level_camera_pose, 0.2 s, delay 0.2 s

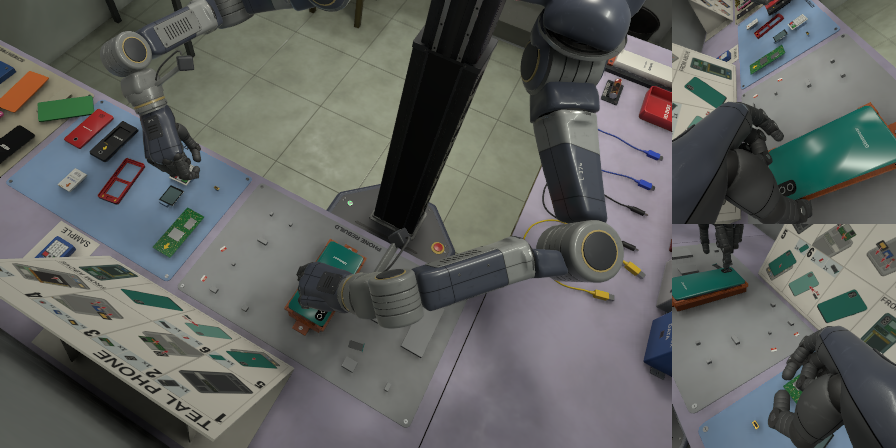R -240 763 547, 41 91 2, 6 0 -100, 4, tips 17 33 106, 18 61 108, 6 43 74, -10 41 66, -21 39 59. L 18 796 302, 2 99 11, 91 3 -42, 49, tips 15 -2 124, 15 -88 123, 6 -44 75, -10 -40 66, -21 -39 60. Base. Camera 880, 4 87 49, 100 -5 0
R440691387541591502506500400004t500500500i500500500m500500500r500500500l500500500 L505699325502599511591503458049t500500500i500500500m500500500r500500500l500500500 B500500500

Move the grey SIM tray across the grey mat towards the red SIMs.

L517708307507597524595501469024t501482483i501516485l501500500
